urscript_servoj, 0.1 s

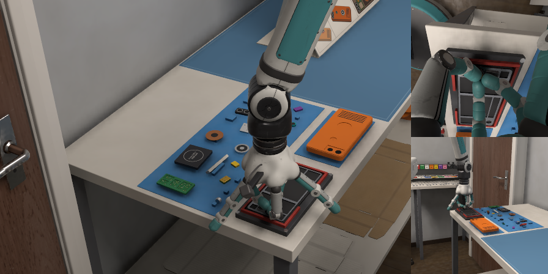R joints -40 49 109 1 22 78, 424 312 22, 0 0 -100, 79 -62 0, 4, tips 0 -9 131, 113 -37 129, 7 8 133, -6 7 131, -113 -37 129. Torso joints 818. Base. Camera -211 1068 874, 60 -57 -57, -72 -69 -6
servoj([-0.7039, 0.8539, 1.9090, 0.0133, 0.3780, 1.3549])
rq_move(249)
set_thumb([0.000, -0.009, 0.131])
set_index([0.113, -0.037, 0.129])
set_middle([0.007, 0.008, 0.133])
set_ring([-0.006, 0.007, 0.131])
set_little([-0.113, -0.037, 0.129])
set_torso([0.818])
set_base([0.000, 0.000, 0.0000])

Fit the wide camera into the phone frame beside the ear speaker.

servoj([-0.7038, 0.8553, 1.9076, 0.0135, 0.3788, 1.3539])
rq_move(248)
set_thumb([0.000, -0.011, 0.133])
set_index([0.113, -0.036, 0.129])
set_middle([0.006, 0.009, 0.132])
set_ring([-0.006, 0.008, 0.132])
set_little([-0.113, -0.037, 0.128])
